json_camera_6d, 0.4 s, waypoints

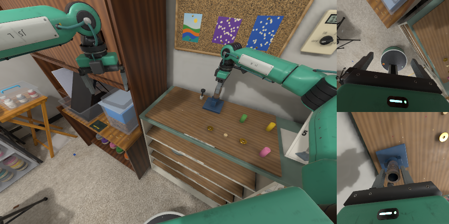R 300 -135 708, 1 74 67, -57 56 -60, 46. L -223 -90 455, 0 74 68, 98 -14 15, 110. Base. Camera 1381, 0 -74 -68
{"right": {"position": [0.300, -0.135, 0.708], "rotation": [0.820, 0.381, -0.427, -0.572, 0.557, -0.602], "gripper": 0.046}, "left": {"position": [-0.223, -0.090, 0.455], "rotation": [-0.203, -0.662, 0.721, 0.979, -0.137, 0.150], "gripper": 0.110}, "base": [0.000, 0.000, 0.000]}

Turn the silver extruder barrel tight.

{"right": {"position": [0.300, -0.134, 0.708], "rotation": [0.966, -0.180, 0.185, 0.258, 0.654, -0.711], "gripper": 0.046}, "left": {"position": [-0.223, -0.090, 0.455], "rotation": [-0.203, -0.662, 0.721, 0.979, -0.137, 0.150], "gripper": 0.110}, "base": [0.000, 0.000, 0.000]}
